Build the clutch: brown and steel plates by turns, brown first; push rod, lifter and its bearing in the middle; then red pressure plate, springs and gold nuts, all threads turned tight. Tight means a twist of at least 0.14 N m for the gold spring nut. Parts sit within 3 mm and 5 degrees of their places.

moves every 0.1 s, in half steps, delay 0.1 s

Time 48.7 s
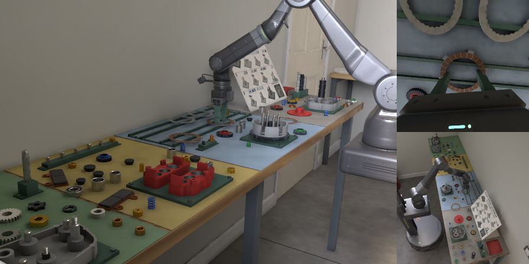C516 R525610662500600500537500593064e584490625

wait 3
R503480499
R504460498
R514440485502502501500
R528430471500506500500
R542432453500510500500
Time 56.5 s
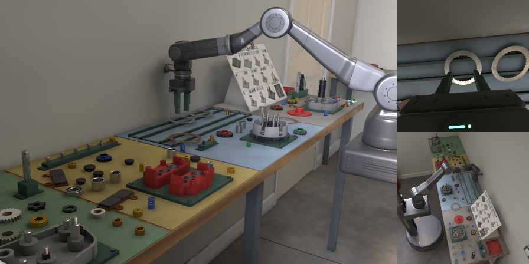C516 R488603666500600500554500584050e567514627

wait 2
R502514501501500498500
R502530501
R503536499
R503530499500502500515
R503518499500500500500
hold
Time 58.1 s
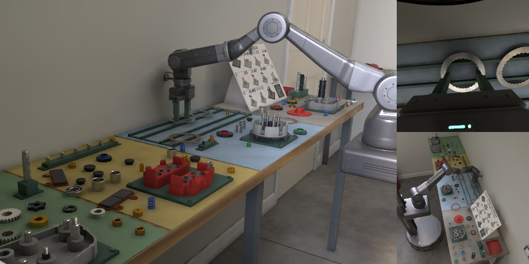C516 R488608666501600500554499584059e566516626

R548436469
R570446454
R584464447
R589472443
R589472443
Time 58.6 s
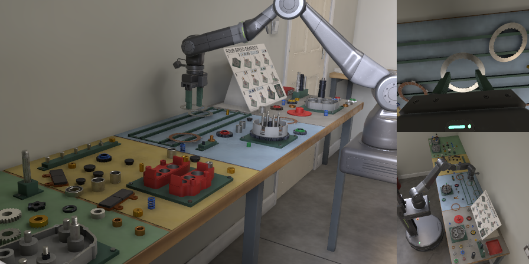C516 R505595655500600500554499584059e581492619

R589470443
R587470442
R588472445
R588474445
R589478443
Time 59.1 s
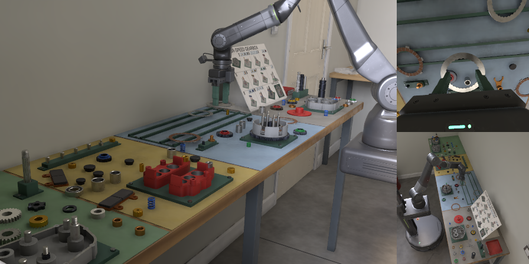C516 R528588640500600501554499584059e600474610

R590484441
R590492441
R590496441
R589500443
R584502447
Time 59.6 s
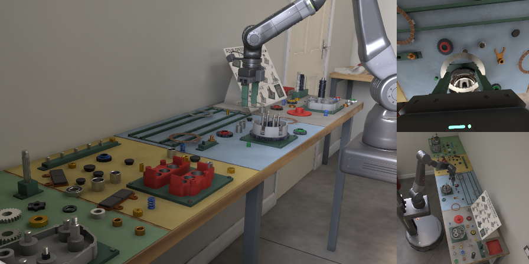C516 R555585623500600501554499584059e620463602

R568502458
R546500473
R523500486
R508500495
hold
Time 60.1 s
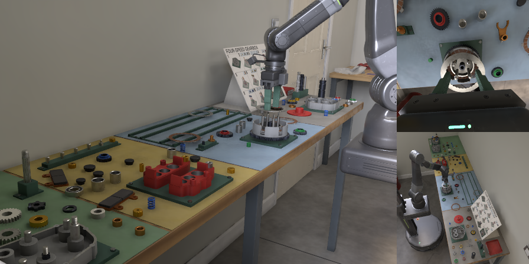C516 R566586616501600500554499584059e628460600

hold
hold
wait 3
R500512500499500502500
R498526499
R500540500
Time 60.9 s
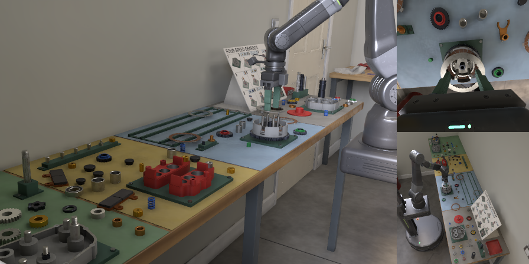C516 R566588616500600500554500584060e625461600

R501546498
R503538499
R502526501
R502518501
R502514501
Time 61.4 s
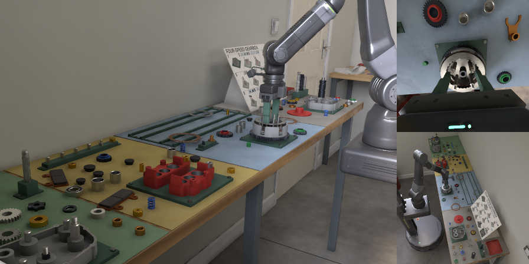C516 R565598616500600500554500584060e617464600

hold
hold
hold
R503498499500500500495
hold
hold
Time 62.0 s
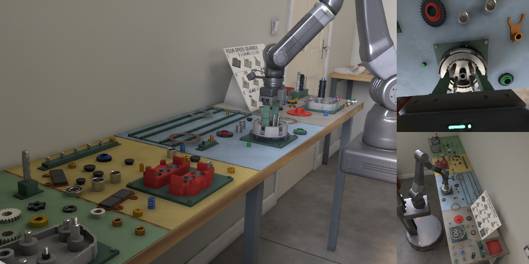C516 R566599616500600500554500584060e616465600

hold
hold
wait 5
R502480501
R502458504
R507436514
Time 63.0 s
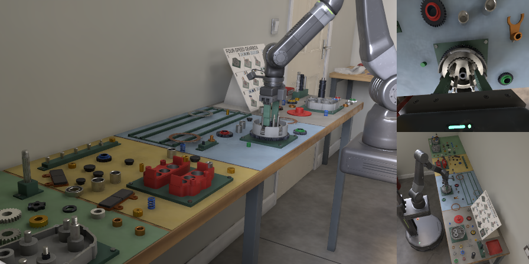C516 R566596616500600500554500584055e620463600

R514428530500498500497
R525454561500496500500
R535488589500494500500
R539506601500494500500
R541508603502494501500
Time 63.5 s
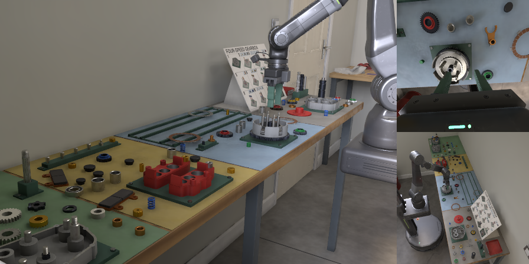C516 R571585631500600499551501586052e630460606

R542510601503494499500
R540510600503494499500
R539510601501494498500
R539510601501494498500
R540512600502494501500
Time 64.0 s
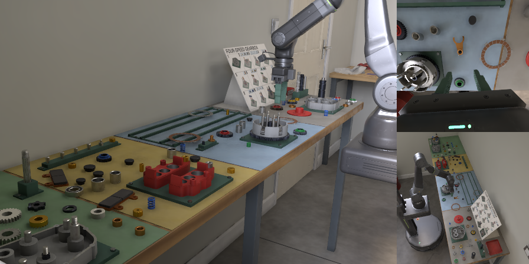C516 R583588662500600499546501589052e628462618

R540516597502494501500
R536538585
R528560568501496498500
R515562540
R505548515
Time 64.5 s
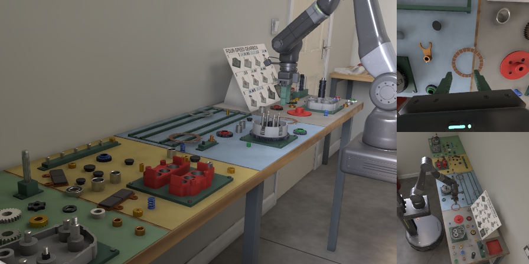C516 R591598681500600499543501590052e622468634

R502524501
hold
hold
R501500498
R501500498
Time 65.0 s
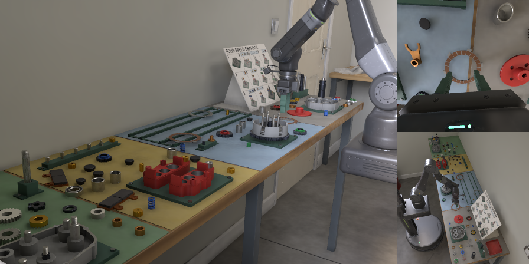C516 R591602682500600499543501591052e620470635

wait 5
R499498497
hold
hold
hold
R501500498
hold
hold
hold
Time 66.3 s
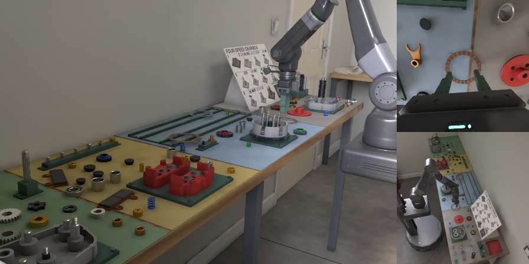C516 R591603682500600499543501590052e619470635

R503510499
R504522498503500499500
R504534498
R504540498
R503534499
R503524499500502500518
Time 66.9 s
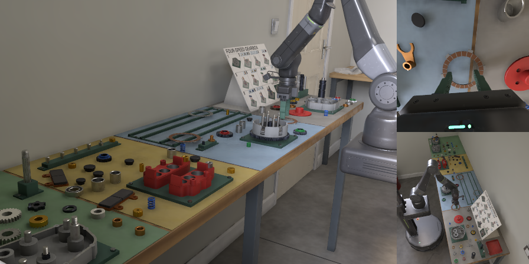C516 R591611682500600500543499590052e614474640

R501512498500500500500
hold
hold
hold
hold
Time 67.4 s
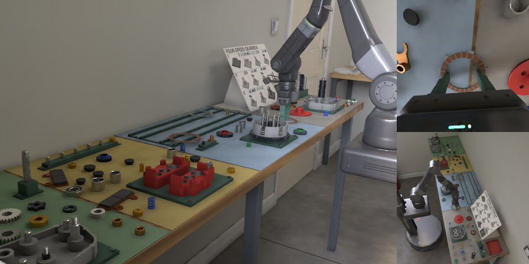C516 R591613683500600500543500590064e614474641

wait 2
R500484496
R500462496
R499430497
R498408492
R491414466500504500500
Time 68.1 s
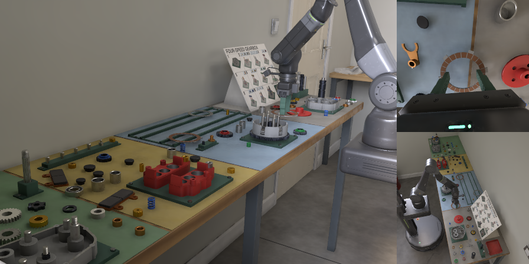C516 R591599682500600500543499590064e622468633

R478434438500506500500
R468456417500508500500
R464472405500510500500
R463480402499512502500
R463480402499512502500
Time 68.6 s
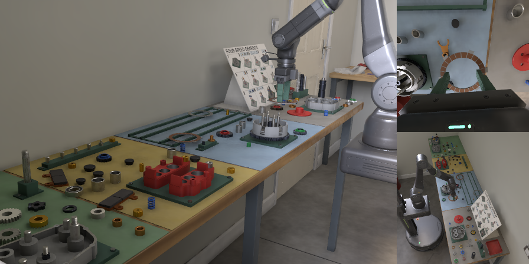C516 R583587660500600501550499586064e629461616

R464484401498510499500
R462490400498510499500
R461496401499510502500
R461500401499512502500
R463504402499512502500
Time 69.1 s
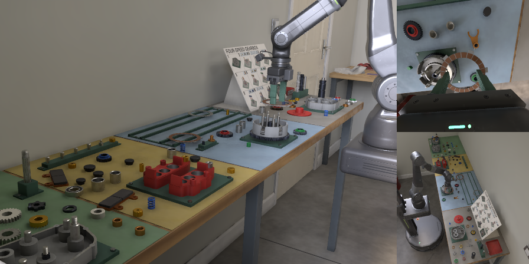C516 R572585633500600501559499581064e630460605

R464506408499510502500
R473504428497508501500
R482502450
R492502476
R497500493500502500500
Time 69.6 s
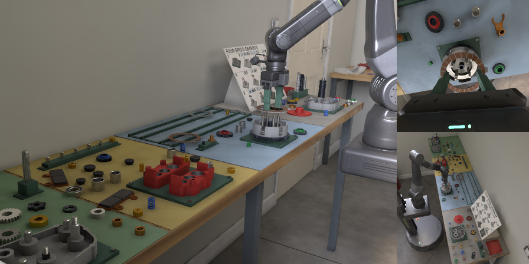C516 R566586615500600501563500577064e628460600

R500500500
hold
hold
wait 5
R501498503
hold
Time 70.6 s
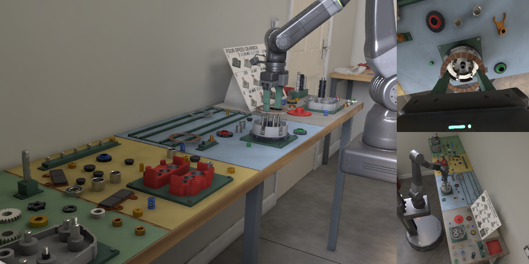C516 R566586616500600501564499577064e628460600

hold
R502500501
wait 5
R502512501
R500526500497500501500
R500540500
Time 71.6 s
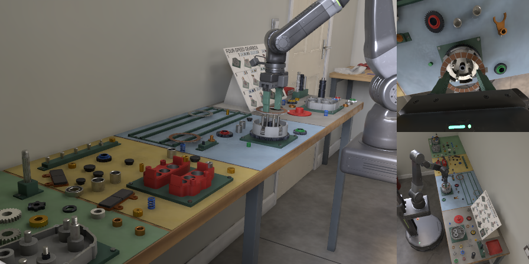C516 R566590616500600500564500577064e625461600

R502546501
R503538499
R501524498
R500516500
R502512501
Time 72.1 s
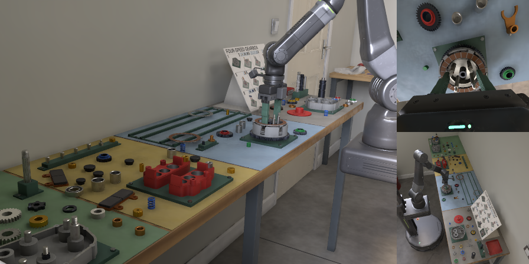C516 R566598616500600499564500577064e617464600

hold
hold
hold
R503500499500500500495
hold
hold
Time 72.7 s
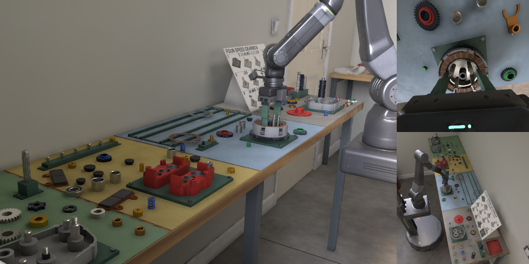C516 R566599616500600499564500577064e616465600

hold
hold
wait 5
R502480501
R501456503
R492436512
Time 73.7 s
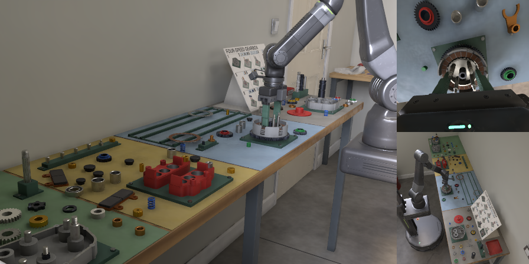C516 R566595616500600499564500577059e620463600

R480428528500498500491
R463454554
R447488575500496500500
R436508585
R437512588502496501500
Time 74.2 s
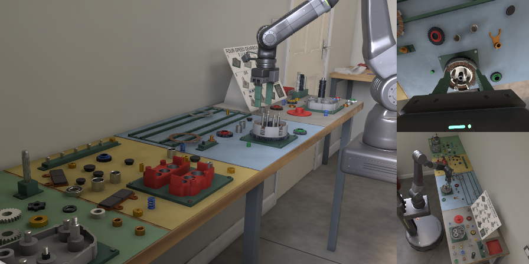C516 R554586631500600499562501578050e617464606

R438512586502496501500
R439512584502496501500
R438514586502496501500
R439516584500496500500
R439516584500496500500
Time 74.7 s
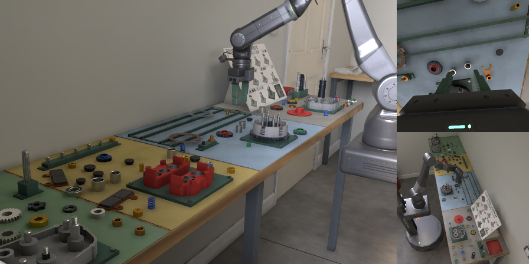C516 R538589652500600499559500580050e600475618

R439516584502496501500
R439516584502496501500
R440516583
R440516583501496503500
R439516584
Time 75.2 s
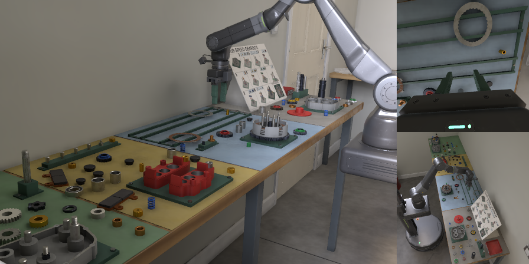C516 R520594676501600499557500582050e585491632

R440518583502496501500
R445522574
R463528550502498501500
R483532522
R497520505
